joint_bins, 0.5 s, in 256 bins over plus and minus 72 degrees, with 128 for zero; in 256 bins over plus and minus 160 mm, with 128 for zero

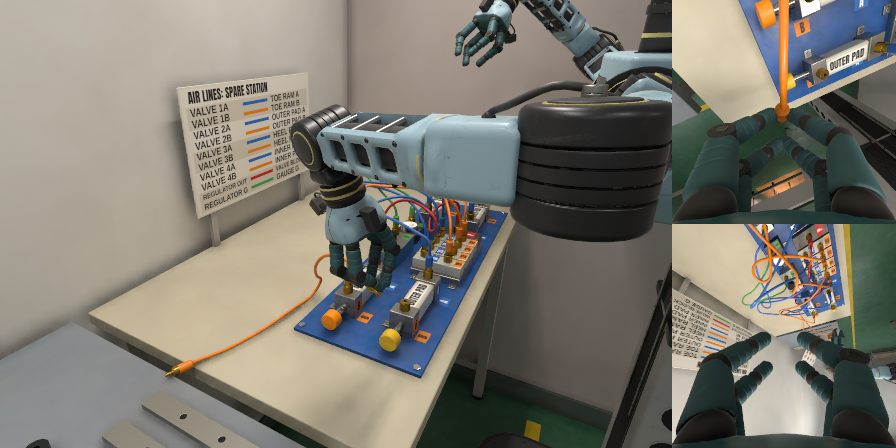R joints 123 80 -80 114 -53 86 76, 398 -229 462, 32 56 -77, -87 50 0, 26, tips 19 -21 131, 19 21 131, -19 21 131, -19 -21 131. L joints 119 84 -123 111 -73 93 -86, 357 359 175, -24 -18 -95, -33 -91 26, 7, tips 18 10 130, 19 -14 131, -19 -6 130, -19 4 130. Torso joints 773. Base. Camera 132 839 495, 47 -78 -40, -86 -51 -2

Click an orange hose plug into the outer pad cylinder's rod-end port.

128 128 128 128 128 128 128 60 128 128 128 128 128 128 128 128 128 128 128 128 122 154 126 144 131 95 54 0 128 121 122 127 137 115 128 137 115 128 120 115 128 128 128 128
